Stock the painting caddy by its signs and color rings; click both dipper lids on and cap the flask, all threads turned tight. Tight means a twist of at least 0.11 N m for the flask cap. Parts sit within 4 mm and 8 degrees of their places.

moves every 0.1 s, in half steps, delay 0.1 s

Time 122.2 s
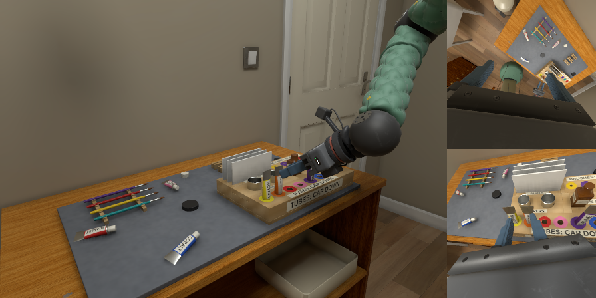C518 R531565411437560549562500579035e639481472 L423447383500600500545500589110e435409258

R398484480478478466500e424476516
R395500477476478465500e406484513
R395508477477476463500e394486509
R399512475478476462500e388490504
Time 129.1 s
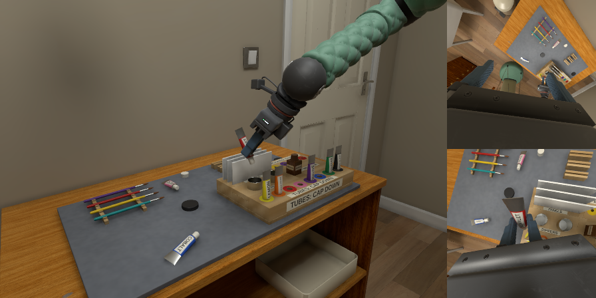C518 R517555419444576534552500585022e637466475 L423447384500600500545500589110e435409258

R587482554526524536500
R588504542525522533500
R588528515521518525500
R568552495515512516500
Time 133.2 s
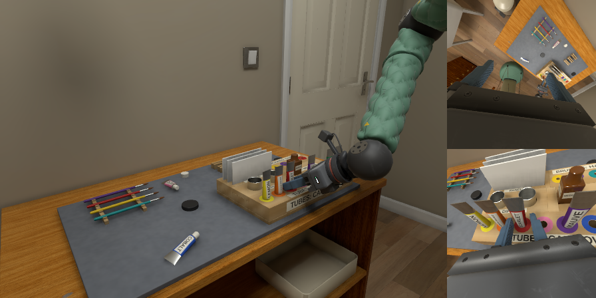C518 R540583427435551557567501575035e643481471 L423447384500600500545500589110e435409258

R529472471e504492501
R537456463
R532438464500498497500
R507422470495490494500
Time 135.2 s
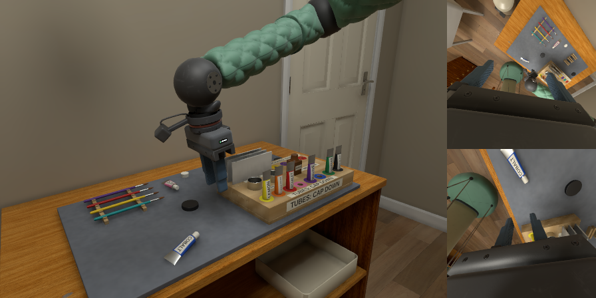C518 R490566387518597515437500578035e560473462 L423447384500600500545500589110e435409258

R435546477531454471500
R455560484523468482500
R474564491514482491500
R492556497507492498500e468530466
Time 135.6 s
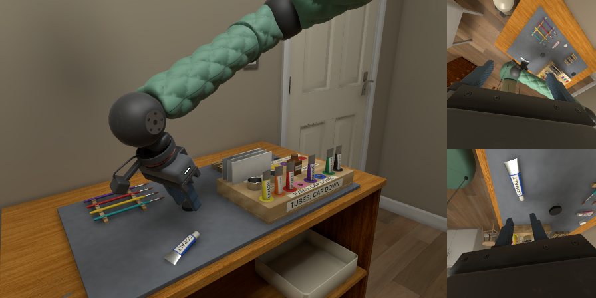C518 R478576383528588538418501557035e538477448 L422447383500600500545500589110e435408258

R501542498e483520480
R503522500e492518487
Re496512492
hold
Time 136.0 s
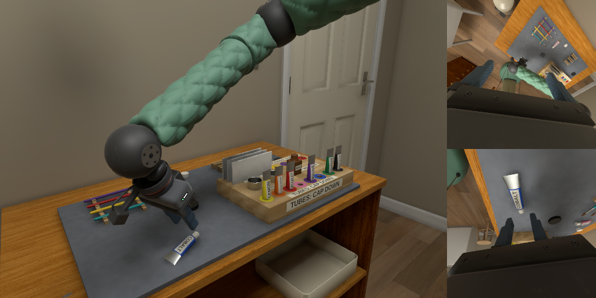C518 R477583383527587541417500555035e536479446 L423447384500600500545500589110e435408258

hold
R501518498500500503497
R501538498
R504546498500498500500
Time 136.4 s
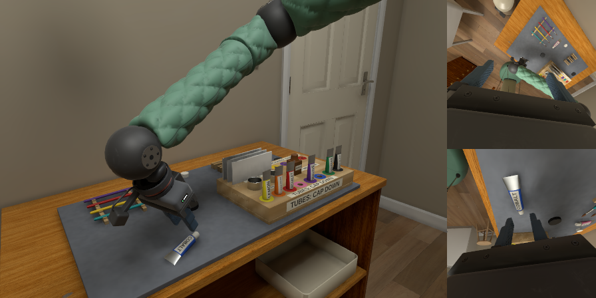C518 R477586383526588541417499555035e537482445 L423447383500600500545500589110e435408258

R502542497
R502534497
R501524498
R501510498
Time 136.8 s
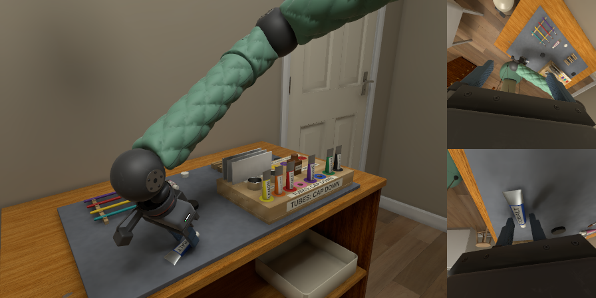C518 R477595383527587541416500555032e536486443 L423447384500600500545500589110e435408258

hold
hold
R501498498500500500497
hold
hold
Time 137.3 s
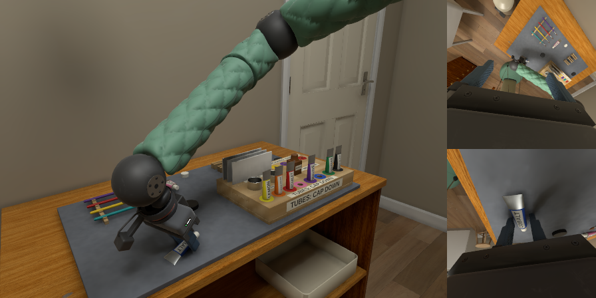C518 R477596383526587541416500555032e536487443 L423447383500600500545500589110e435408258

R501496498500500500497
hold
R501496498502500501497
hold
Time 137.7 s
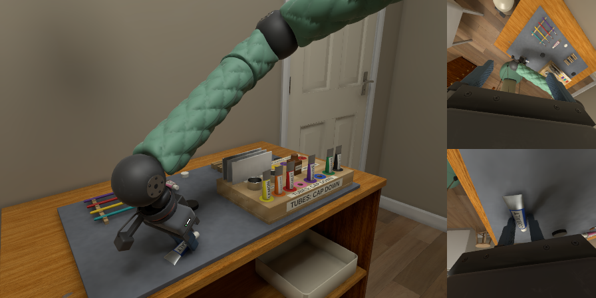C518 R477596383526588541416500555024e536487443 L423447384500600500545500589110e435408258

R502498497500500500497
hold
hold
R501494498500500500497
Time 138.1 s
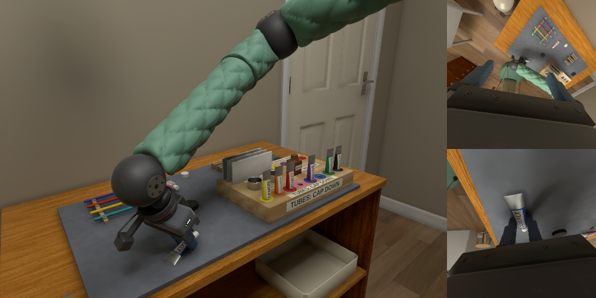C518 R477596383526587541416500555022e536487443 L423447384500600500545500589110e435408258

R501476498e493488500
R503454500e495476506
R506434502498504503500e507468518
R516420505494508505500
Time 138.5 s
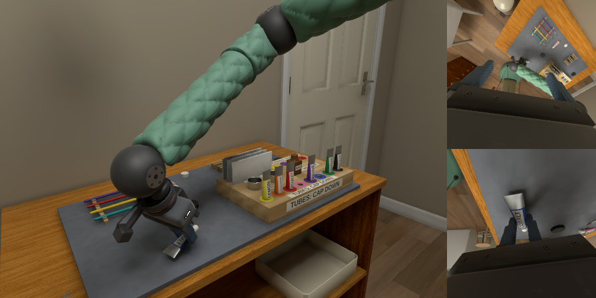C518 R477588383526588540417499555022e537482445 L422447384500600500545500589110e435408258

R534412515488516509500
R551418525482526514500
R567430534475536521500
R578444540470540528500e650478583
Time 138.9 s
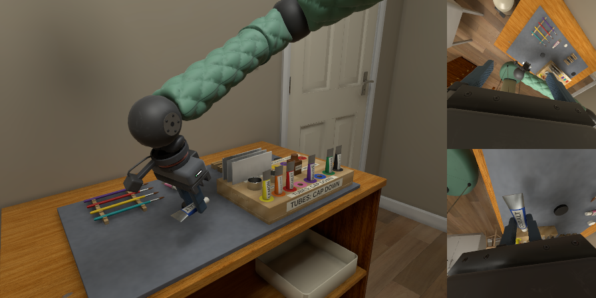C518 R486572388522595524428499569022e556475460 L423447383500600500545500589110e435408258

R580460544472542531500e654468574
R577466544475544534500e661472561
R577470544477544535500
R578470545478544536500
